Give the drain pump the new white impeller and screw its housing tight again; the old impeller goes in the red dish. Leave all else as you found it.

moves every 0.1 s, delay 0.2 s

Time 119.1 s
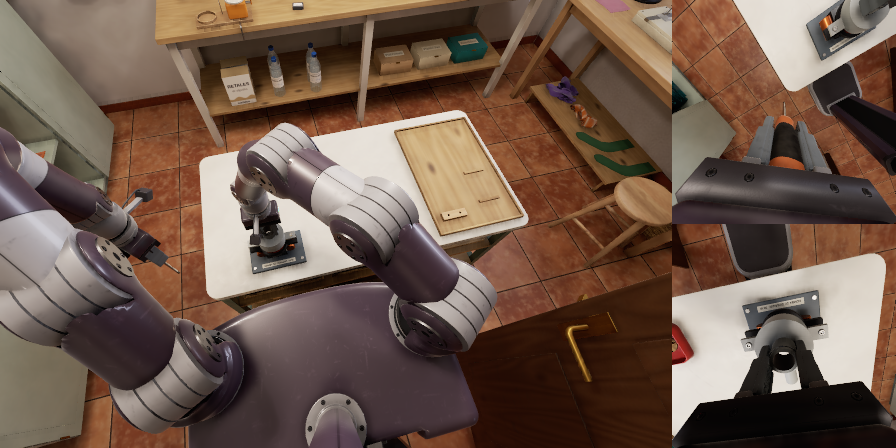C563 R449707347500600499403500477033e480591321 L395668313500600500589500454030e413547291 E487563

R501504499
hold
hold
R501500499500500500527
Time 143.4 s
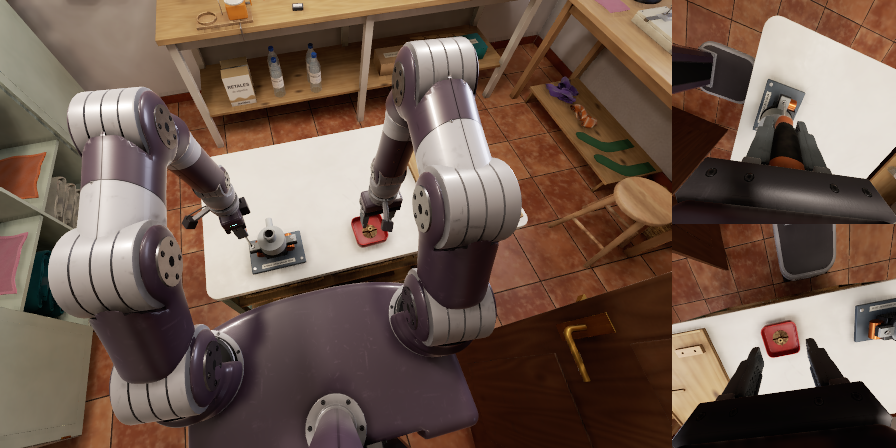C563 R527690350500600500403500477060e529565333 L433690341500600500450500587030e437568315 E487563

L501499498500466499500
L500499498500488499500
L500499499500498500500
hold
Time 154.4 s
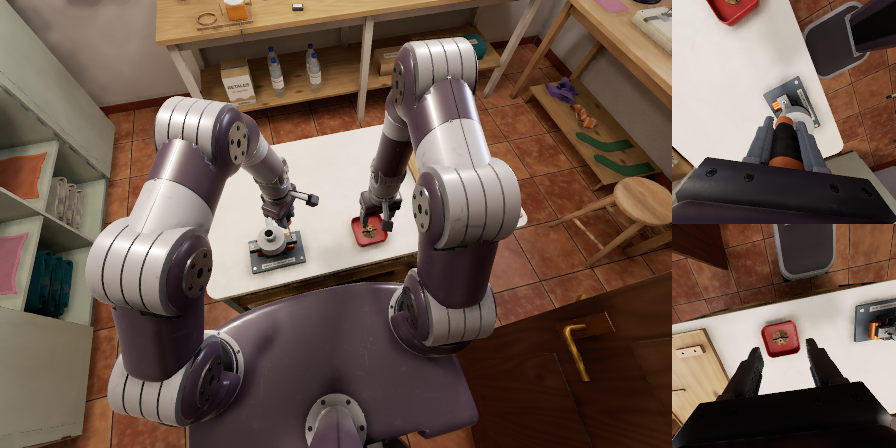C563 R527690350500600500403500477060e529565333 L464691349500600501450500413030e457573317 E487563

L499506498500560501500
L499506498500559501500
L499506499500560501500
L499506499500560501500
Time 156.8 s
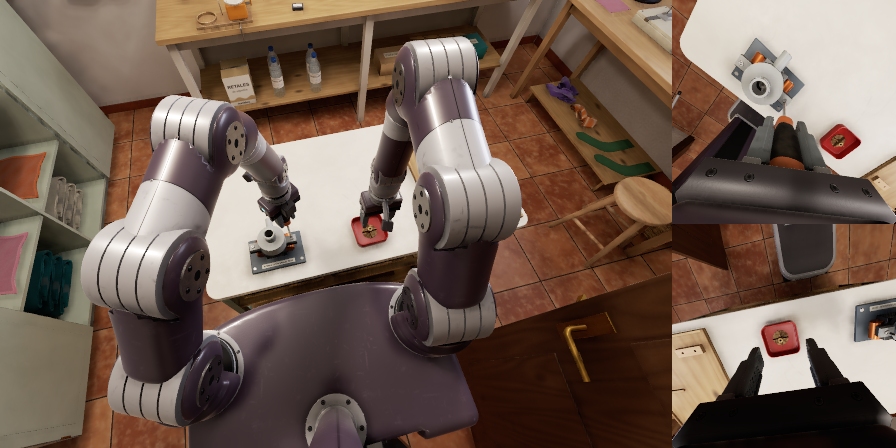C563 R527690350500600500403500477060e529565333 L463690349500600500562501578030e457571315 E487563

L500499499500441500500
L500499499500441500500
L500499498500440500500
L500499498500441499500
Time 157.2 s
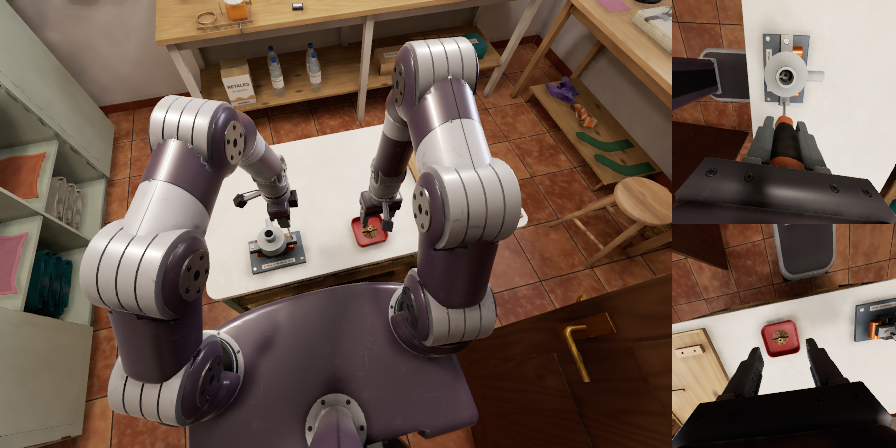C563 R527690350500600500403500477060e529565332 L463690348500600500480500598030e457571315 E487563

L500500499500441499500
L500500499500441499500
L500499499500440500500
L500498498500440500500
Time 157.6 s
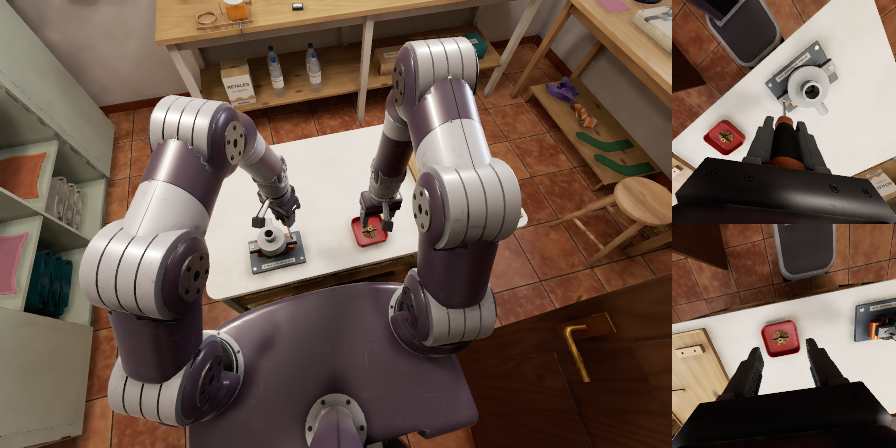C563 R527690350500600500403500477060e529565332 L463690348500600500411500546030e457571315 E487563

L500499499500441499500
L500499499500441499500
L500499499500441499500
L500499499500440500500
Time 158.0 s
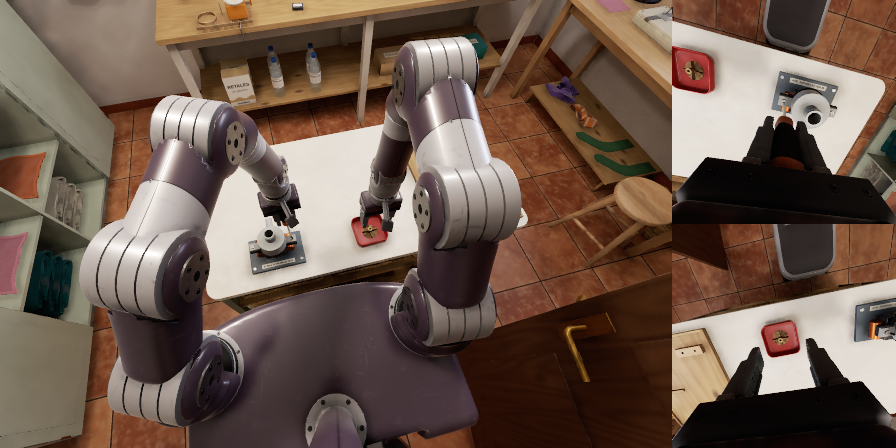C563 R527690350500600500403500477060e529565332 L464690348500600500408500460030e457571315 E487563

L499499499500440500500
L500499499500441500500
L500499499501445499500
L500499499501466500500
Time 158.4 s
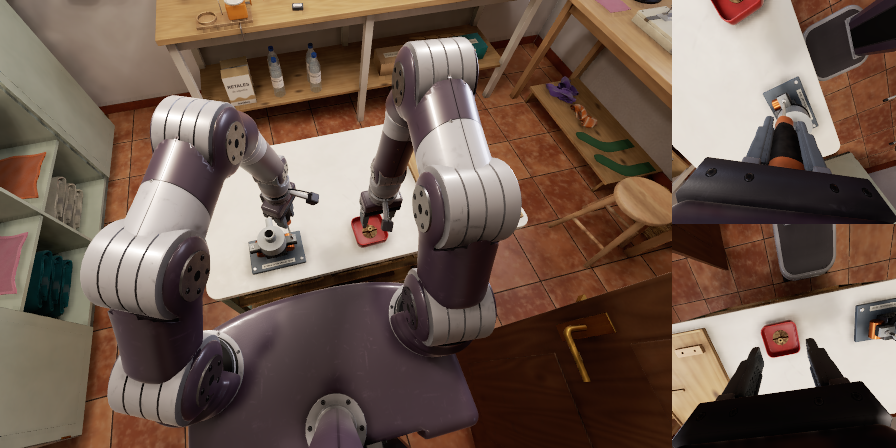C563 R527690350500600500403500477060e529565332 L464690348500600500473500404030e458571315 E487563

L499499499
L499499499500498500500
hold
hold
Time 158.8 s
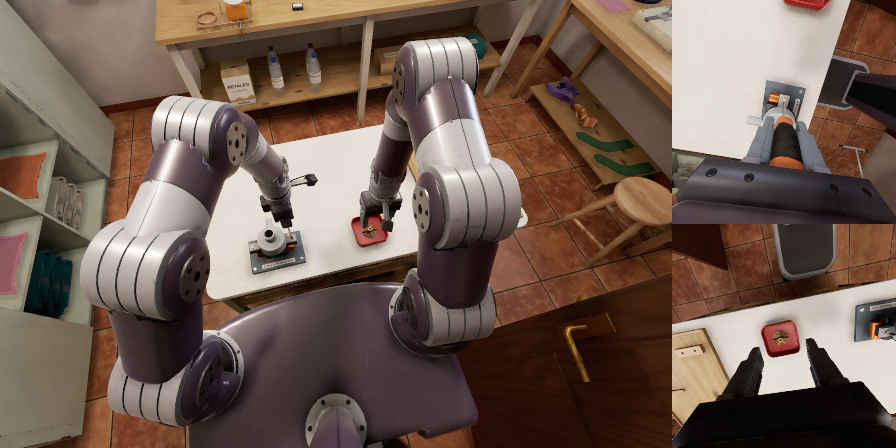C563 R527690350500600500403500477060e529565332 L464690349499600501526501403030e458571315 E487563

L500502499
L500505499500504500500
L500506498500524500500
L500506498500546501500
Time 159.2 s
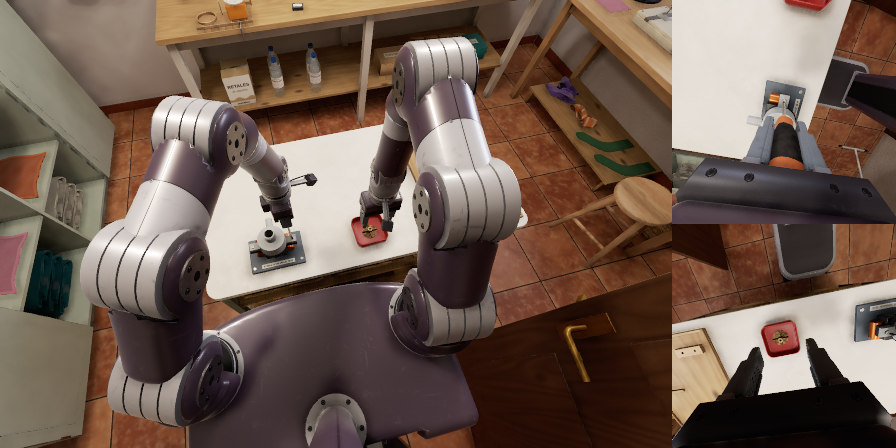C563 R527690350500600500403500477060e529565332 L464690349500600501526501403030e458572315 E487563

L500506498501558501500
L499506498500559500500
L499506499500560500500
L499506499500561500500
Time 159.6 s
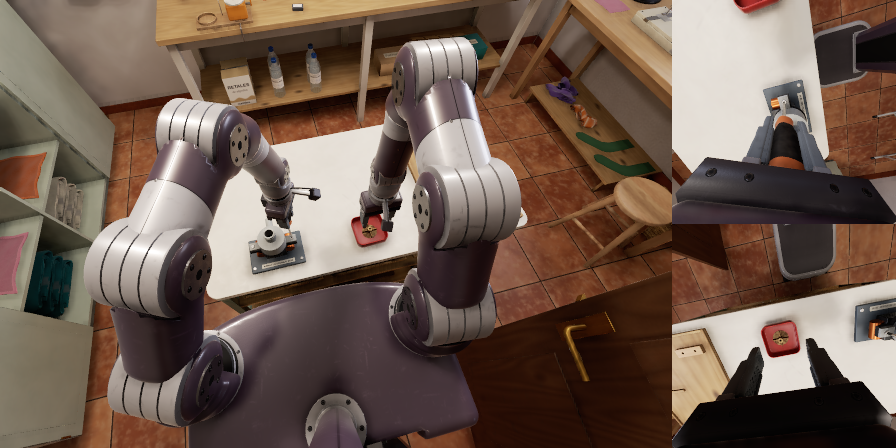C563 R527690350500600500403500477060e529565333 L464692349499600501470501405030e458573316 E487563

L499506498500560501500
L500506498501560501500
L500506498501559501500
L499506499500560500500
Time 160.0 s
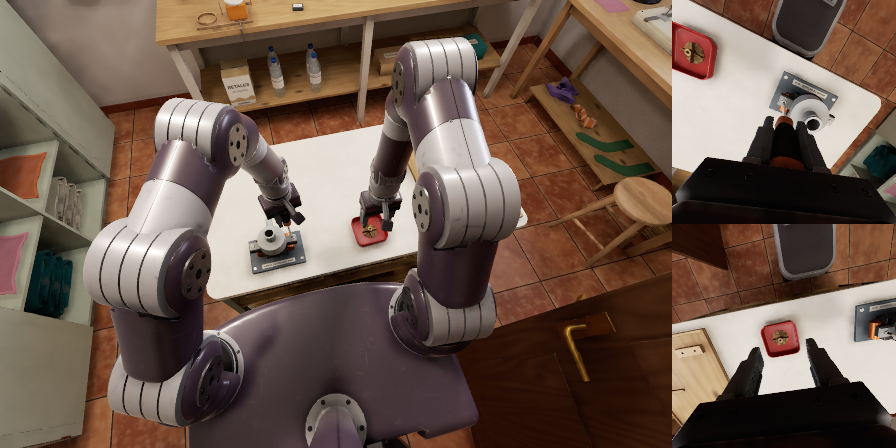C563 R527690350500600500403500477060e529565333 L464691349500600500407500464030e458573316 E487563

L499506499500560500500
L499506498501559500500
L500506498501559500500
L500506499500560500500
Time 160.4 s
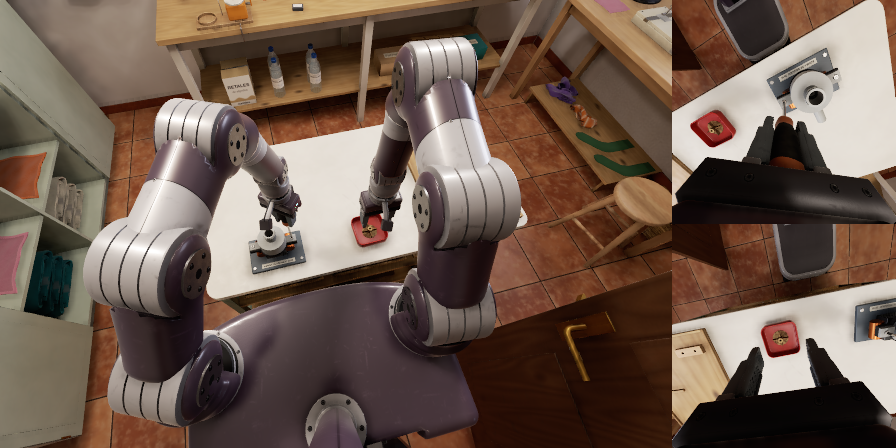C563 R527690350500600500403500477060e529565333 L464691349500600500413500550030e457573316 E487563

L500506499500560500500
L500506498501561500500
L500506498501560500500
L500506498500560500500
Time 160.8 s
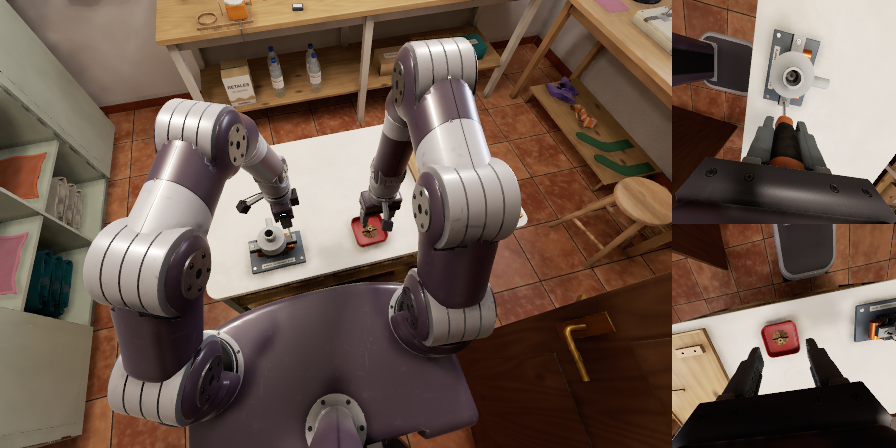C563 R527690350500600500403500477060e529565333 L463692349500600499483501598030e457573316 E487563

L500506499500559500500
L500506498500560500500
L500506498500560500500
L500505498500556500500
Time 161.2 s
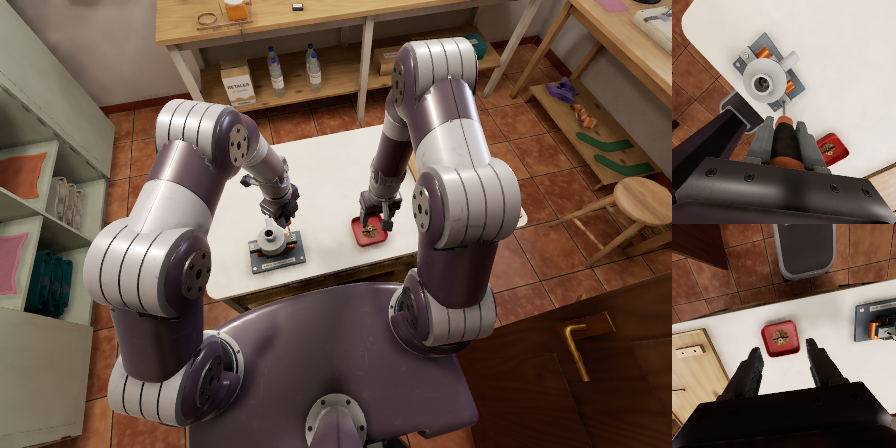C563 R527690350500600500403500477060e529565333 L463692349500600499566501575030e457573316 E487563

L500500498500535500500
L499494498500509499500
L499493498500478499500
L499496498500453500500
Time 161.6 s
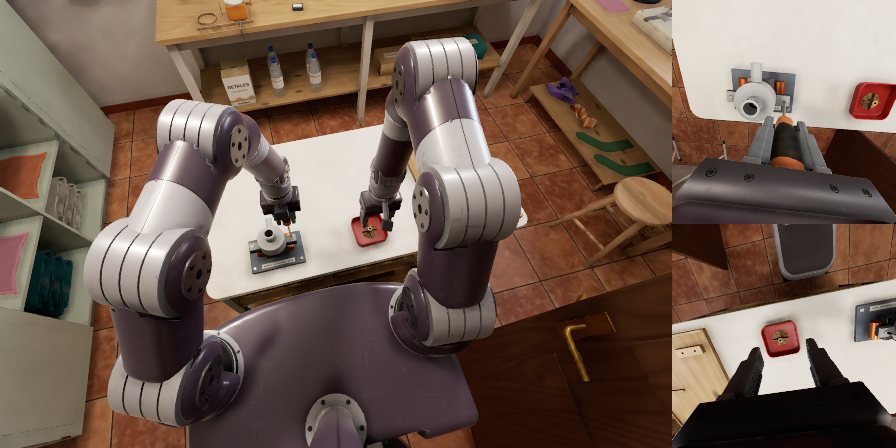C563 R527690350500600500403500477060e529565333 L464691349499600500599501511030e458573316 E487563

L500498497500443500500
L500499498500441500500
L500499499500440500500
L500499499500442500500
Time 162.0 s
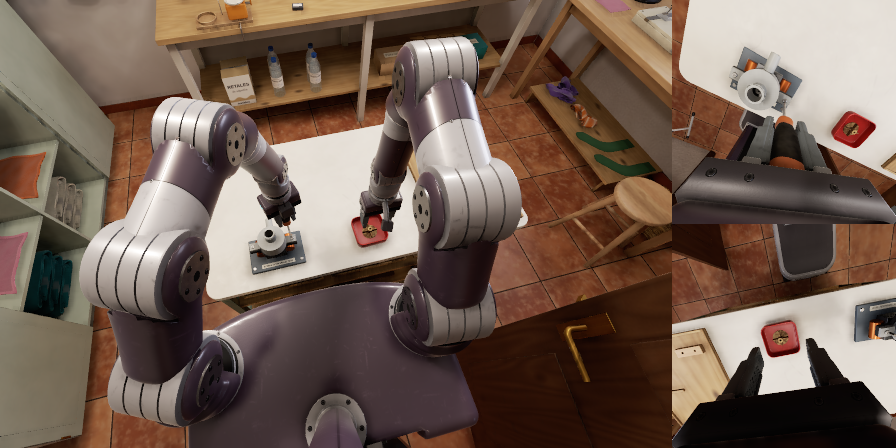C563 R527690350500600500403500477060e529565332 L464690349500600499579500562030e457572315 E487563

L500499499500441499500
L499500498500441499500
L499499498500440500500
L500499498500441500500
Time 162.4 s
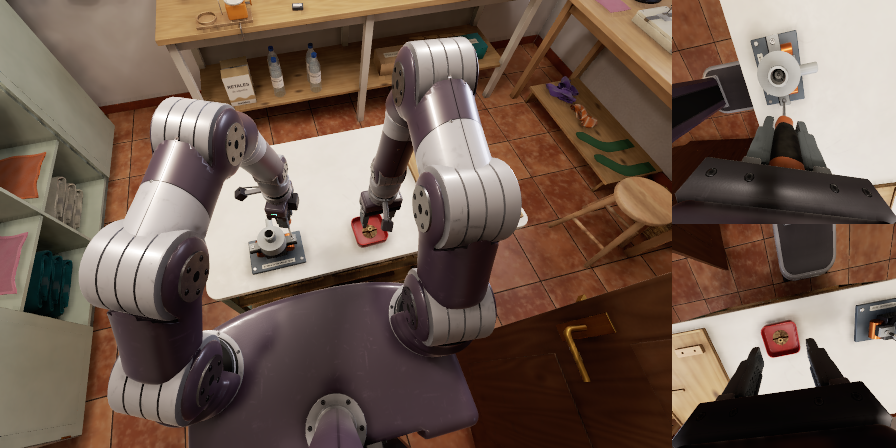C563 R527690350500600500403500477060e529565332 L464690348501600500490500600030e457572314 E487563

L500499499500442499500
L500499499500440499500
L500499499500441499500
L500500499500441500500
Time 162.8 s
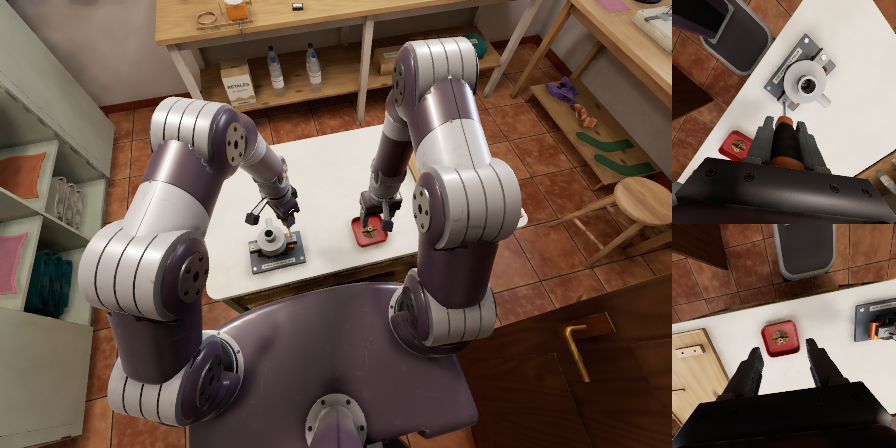C563 R527690350500600500403500477060e529565332 L464690348501600500423500564030e457572314 E487563

L500499498500440500500
L500499498500440499500
L500499499500441499500
L500499499500440499500
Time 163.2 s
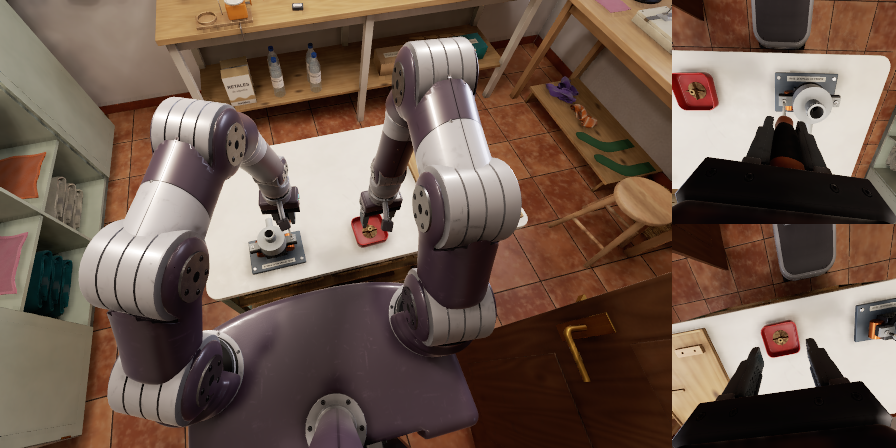C563 R527690350500600500403500477060e529565332 L464690348500600501402500481030e458571314 E487563

L500499499500440500500
L499499499500441500500
L499499499500441499500
L500499499501445499500
